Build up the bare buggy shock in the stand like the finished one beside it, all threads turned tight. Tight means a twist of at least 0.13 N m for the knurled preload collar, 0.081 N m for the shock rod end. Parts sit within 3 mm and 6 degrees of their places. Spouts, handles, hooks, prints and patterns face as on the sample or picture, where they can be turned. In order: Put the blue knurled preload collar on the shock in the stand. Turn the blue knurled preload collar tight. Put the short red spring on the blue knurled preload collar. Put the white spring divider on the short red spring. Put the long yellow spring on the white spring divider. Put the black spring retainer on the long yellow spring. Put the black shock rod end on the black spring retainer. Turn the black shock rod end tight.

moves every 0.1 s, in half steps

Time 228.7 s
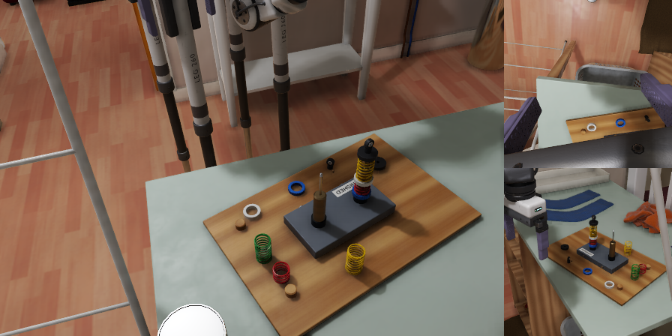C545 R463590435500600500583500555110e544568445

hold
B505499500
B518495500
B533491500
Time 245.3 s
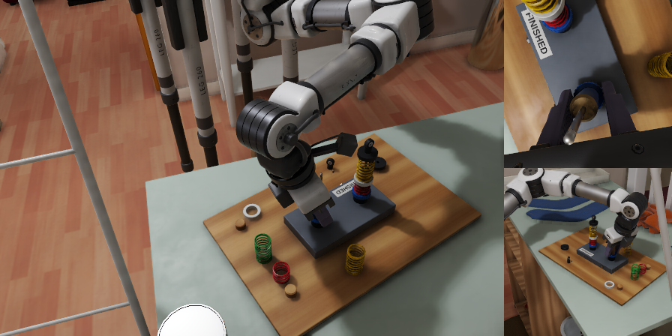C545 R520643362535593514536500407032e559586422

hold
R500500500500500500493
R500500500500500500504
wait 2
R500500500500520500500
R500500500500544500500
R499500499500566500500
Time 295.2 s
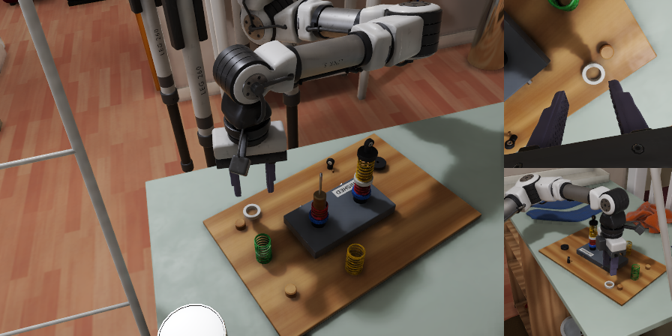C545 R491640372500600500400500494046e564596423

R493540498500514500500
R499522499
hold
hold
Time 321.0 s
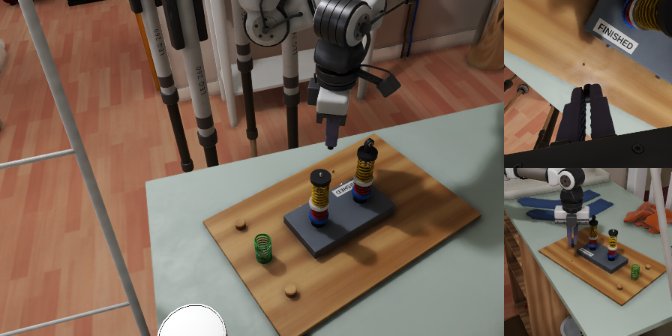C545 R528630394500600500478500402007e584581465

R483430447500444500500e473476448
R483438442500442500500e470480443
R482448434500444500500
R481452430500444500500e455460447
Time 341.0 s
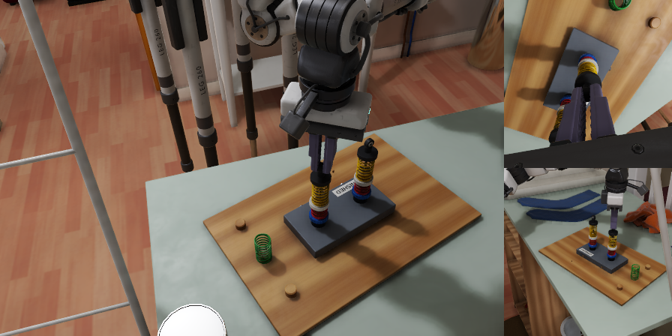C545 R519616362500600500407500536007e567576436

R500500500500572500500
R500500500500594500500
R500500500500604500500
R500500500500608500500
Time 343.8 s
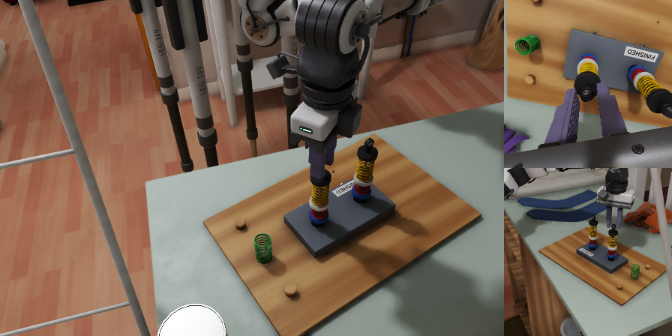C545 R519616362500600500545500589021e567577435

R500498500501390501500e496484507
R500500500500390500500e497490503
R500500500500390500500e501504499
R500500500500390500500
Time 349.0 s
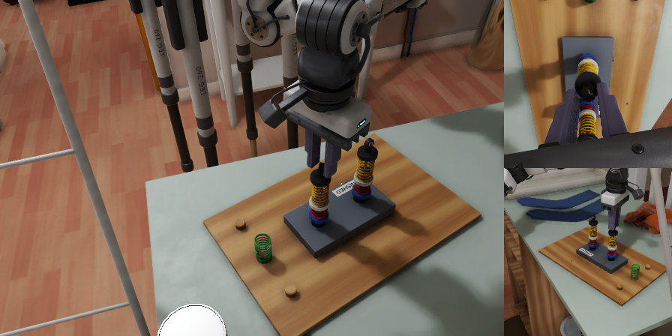C545 R519616362500600500424500565021e566574436

R500500500500418500486e503506497
R500500500500448500500
R500500500500476500500
R500500500500492500500
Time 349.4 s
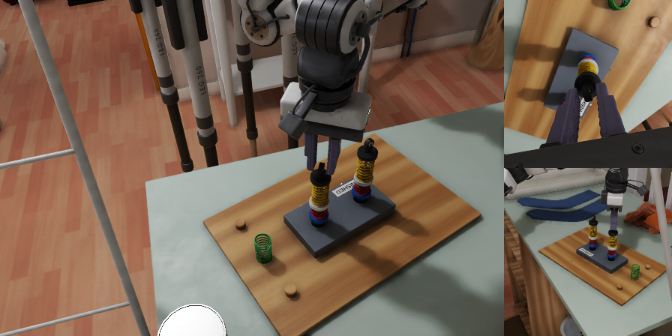C545 R519616362500600500407500536012e567575436

hold
hold
hold
R500500500500500500497
R500500500500500500506
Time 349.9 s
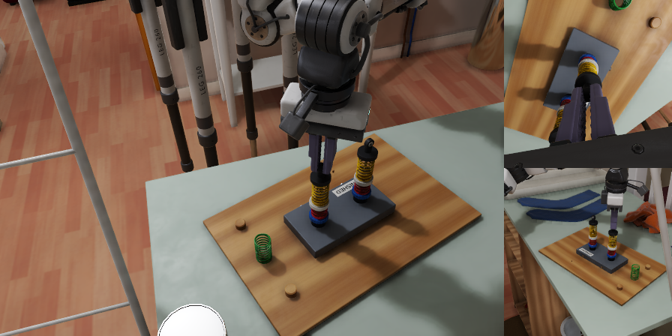C545 R519616362500600500407500536007e567575436

hold
hold
R500500500500534500500
R500500500500572500500
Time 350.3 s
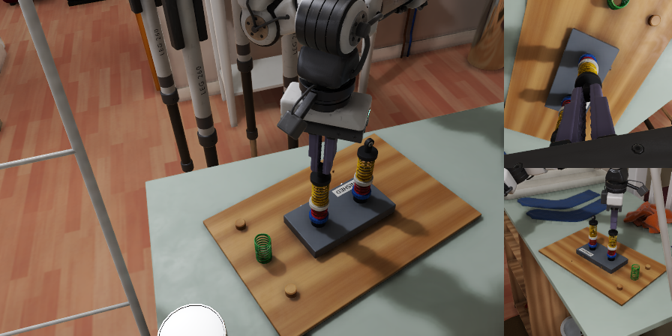C545 R519616362500600500411500545007e567575436

R500500500500594500500
R500500500500604500500
R500500500500608500500
R500500500500610500500
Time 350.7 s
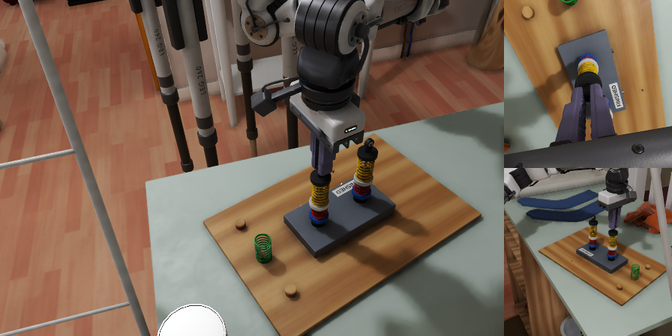C545 R519616362500600500466500594007e568581433

R500500500500610500500
R500500500499610501500e501502501
R500500500499610501500
R500500500500610500500e500498503
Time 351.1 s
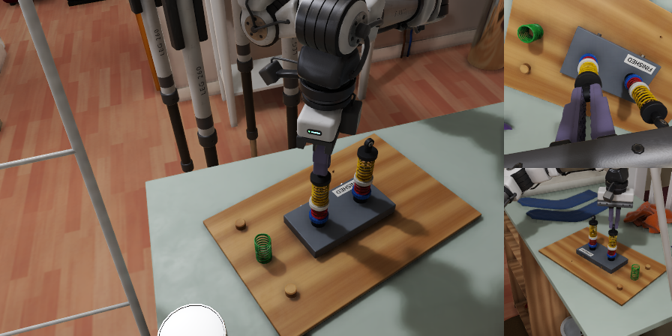C545 R519616362500600500546500589008e568584432

R500500500500610500500e500494503
R501500501500610500500
R501500501500610500500e501500501
R501500501500608500500e500494503
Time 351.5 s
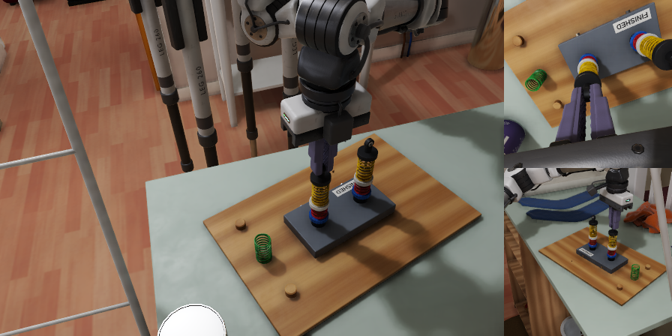C545 R519616361500600500597500526007e568584432

R501500501499598499500
R501500501499582499514
R501500501500552500500
R501500501500524500500
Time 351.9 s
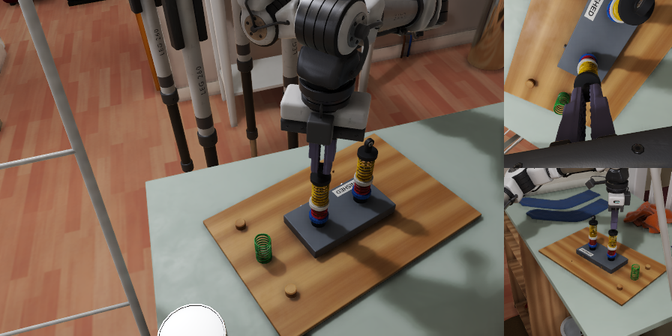C545 R519616361500600500594500467007e568586431

R501500501500508500500
R500500500500496500500
R499500499500466500500
R500500500500432500500
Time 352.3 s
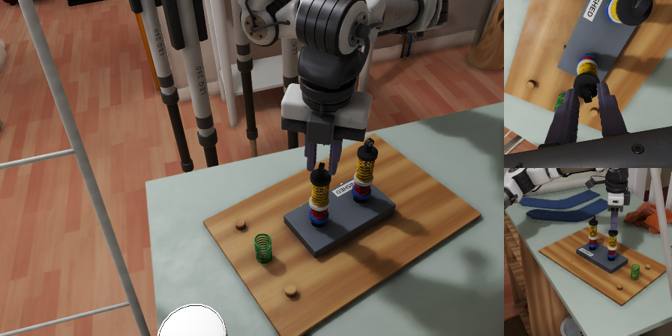C545 R519616362500600500597500474021e568586431

R500500500500408500500
R500500500500396500500
R500500500501392501500
R500500500501390501500
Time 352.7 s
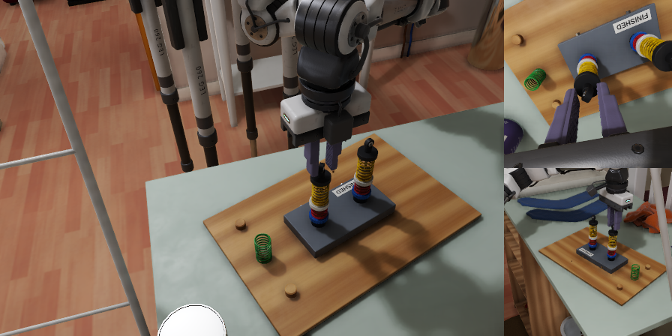C545 R519616362500600500589500546021e568581434

R500500500500390500500
R500498500500390500500
R500500500500390500500e494480508
R500500500501390501500e497492506
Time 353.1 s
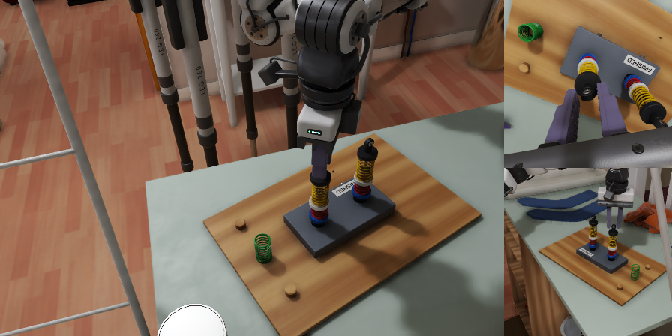C545 R519616362500600500526500597021e567575436

R500500500501390501500e500502500
R500500500500390500500e501502499
R499500501500390500500e500496503
R499500501500392500500e500500500
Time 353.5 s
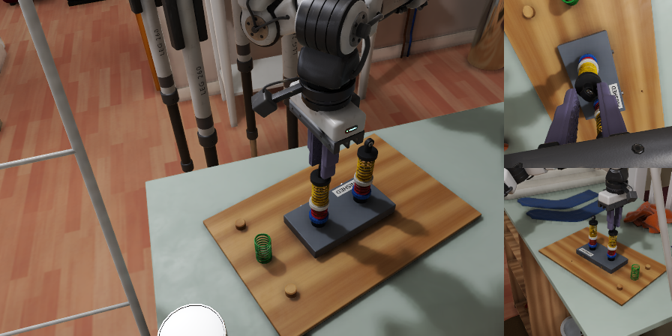C545 R519616362500600500446500584021e566574436

R500500500500402500500
R500500500500416500486e499496501
R500500500500446500500
R500500500501476501500
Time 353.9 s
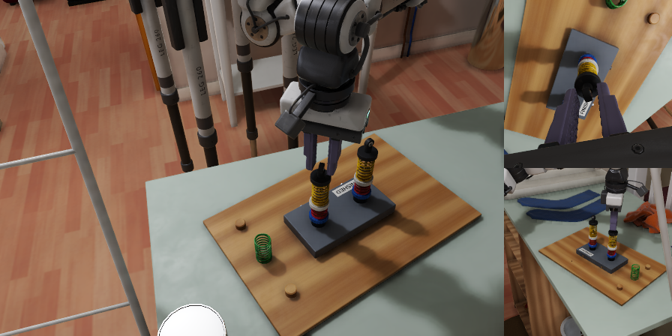C545 R519616362500600500408500539021e566574437

hold
hold
hold
hold
hold
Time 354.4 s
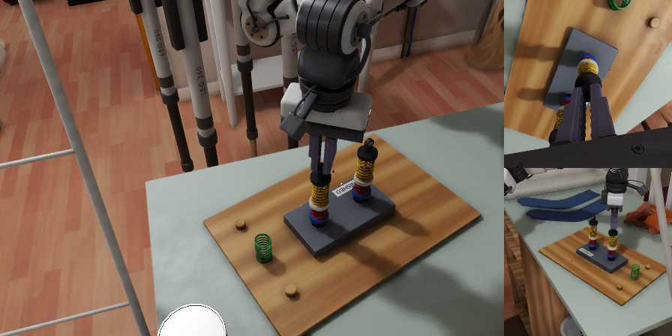C545 R519616362500600500407500536008e566574437

R500500500500500500497
R500500500500500500506
hold
hold
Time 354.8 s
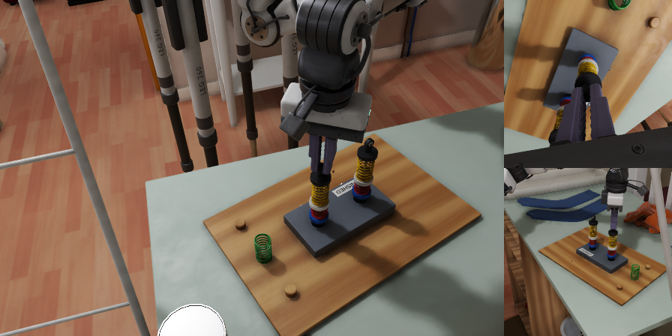C545 R519616362500600500407500536007e566574436

R500500500499534499500
R500500500499570499500
R500500500499594501500
R500500500499604501500
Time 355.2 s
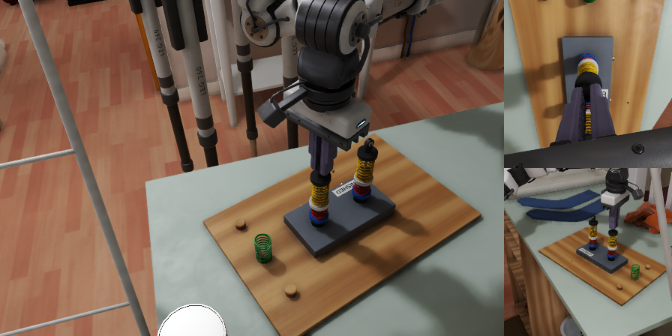C545 R519616362500600500439500579008e567578435

R500500500500608500500
R500500500500610500500
R500500500500610500500
R500500500500610500500e501506499
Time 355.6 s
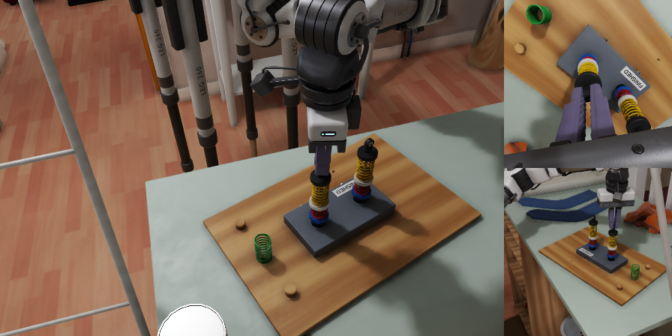C545 R519616362500600500517500599007e568584432

R500500500499610501500
R501500501500610500500e503504500
R500500500500610500500e500494503
R500500500500610500500
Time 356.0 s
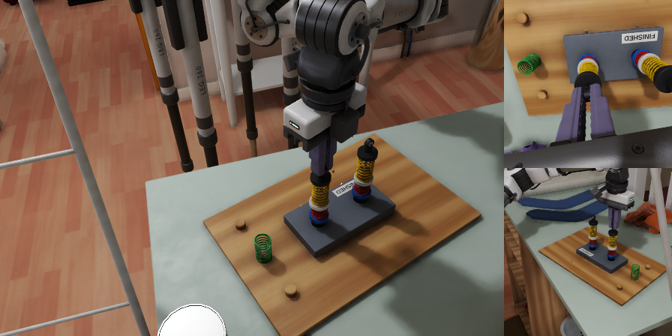C545 R519616362500600500584500554007e568584432

R500500500500610500500e500498503
R501500501500608500500e500492506
R501500501500598500500
R501500501500584500514
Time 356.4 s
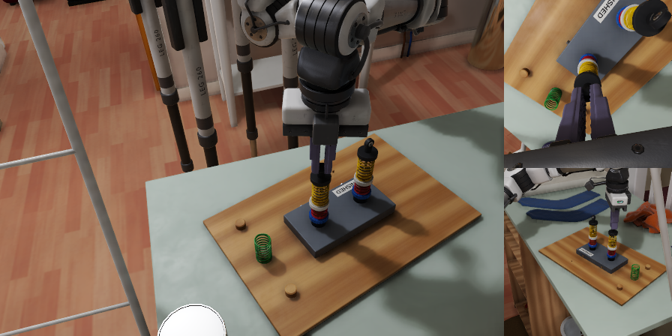C545 R519616361500600500598500481007e568584432

R501500501500550500500
R501500501499520501500
hold
R500500500500502500500
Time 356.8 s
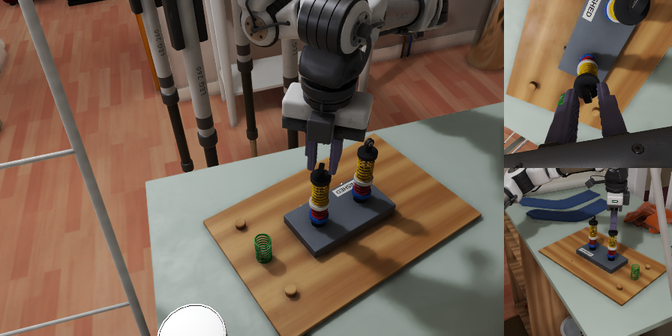C545 R519616362499600500594500465021e569586431

R499500499
R499500499500502500500
hold
R500500500500496500500
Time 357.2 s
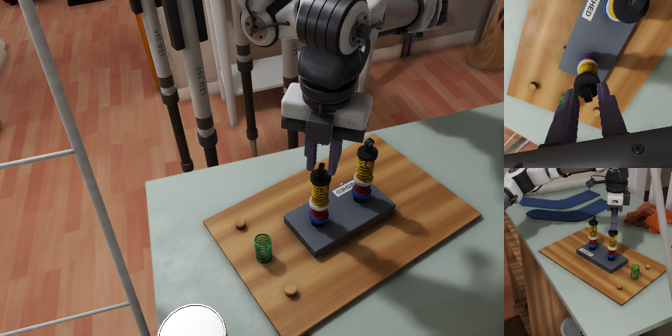C545 R519616362500600500593500465021e568586431

R500500500500466500500
R500500500500432500500
R500500500500410500500
R500500500501396499500
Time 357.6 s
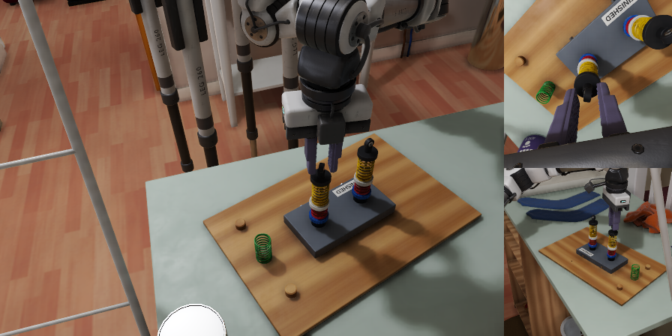C545 R519616362500600500599500517021e568583433

R500500500501390499500
R500500500500390500500e495464515
R500500500499390501500
R501500501501390501500
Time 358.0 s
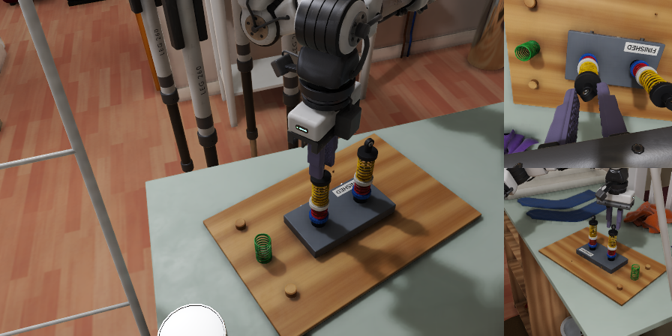C545 R519616362500600500554500584021e567576435

R500500500501390501500e499496501
R500500500500390500500
R500500500500390500500e501504499
R499498501500390500500
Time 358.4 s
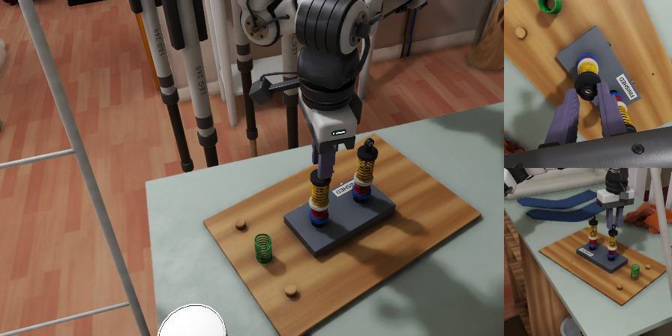C545 R519616362500600500474500597021e567575436

R499500501501390501500e500502500
R500500500500392500500e500502500
R500502500500402500500e501504499
R500500500500418500486e502508496
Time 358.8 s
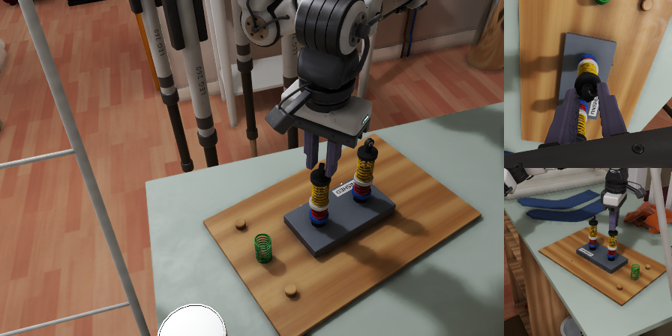C545 R519616362500600500415500552021e567575436

R500500500500448500500
R500500500500476500500
hold
hold
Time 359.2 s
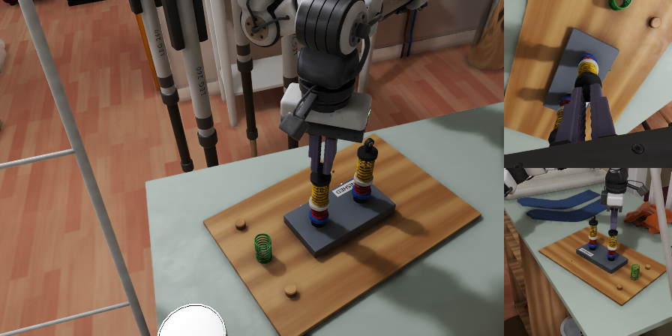C545 R519616362500600500407500536008e567575436

hold
R500500500500500500500
R500500500500500500497
hold
hold
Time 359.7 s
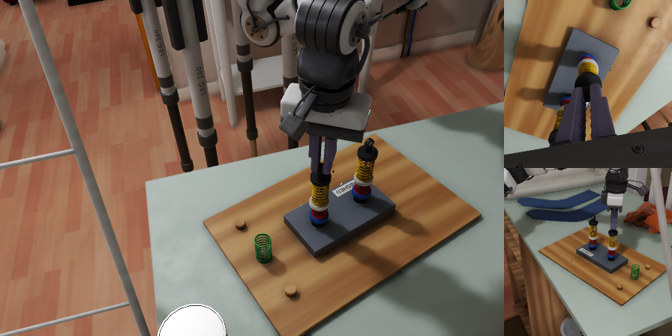C545 R519616362500600500407500536007e567575436

R500500500500534500500
R500500500500572500500
R500500500500594500500
R500500500499604501500
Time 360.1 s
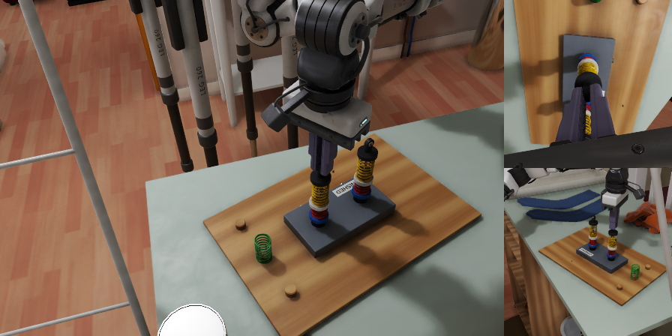C545 R519616362500600500431500573007e567579434

R500500500499608501500
R500500500499606501500
R500500500500580500500
R500500500500552500500
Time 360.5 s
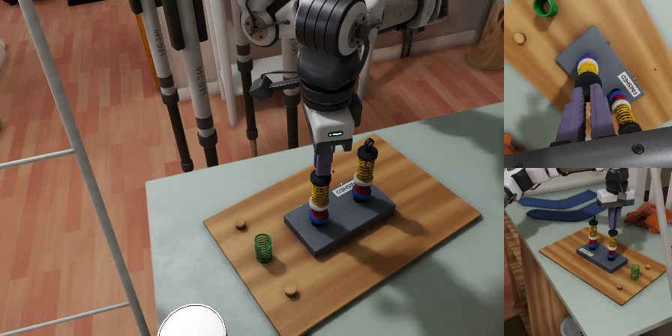C545 R519616362500600500497500600007e568584432

R500500500499540501500e503498503
R500500500500498500500e500500500
hold
hold
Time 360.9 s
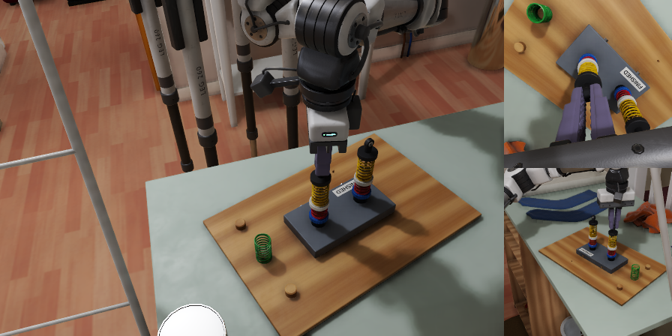C545 R519616362500600500504500600007e568585432

hold
hold
R500504500500508500500
R499508501500518500500e503494506
R499508501500522500500e501482513
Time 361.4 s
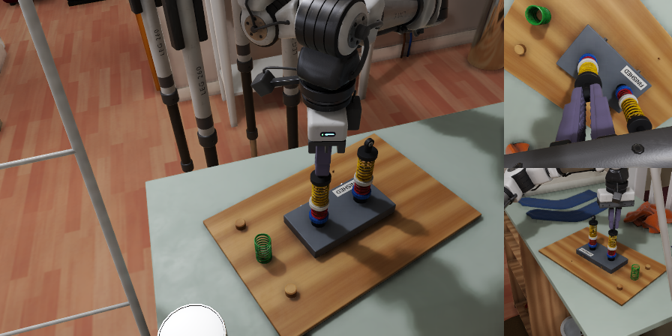C545 R519616362500600500510500599007e568584432

R499510501500522500500e500486508
R500510500501522501500
R500510500501522501500
R499508501500522500500
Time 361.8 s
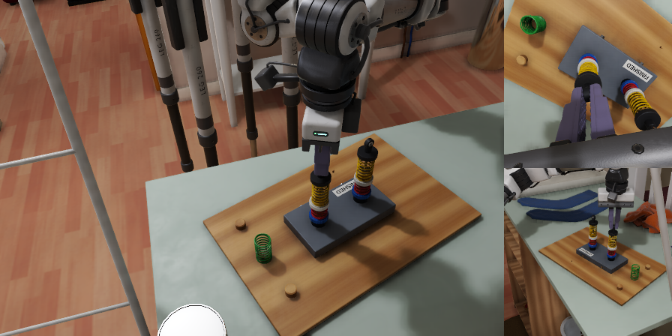C545 R519616362500600500525500597007e568583433

R499508501500522500500
R499508501501522501500
R500508500501522501500
R500508500500522500500
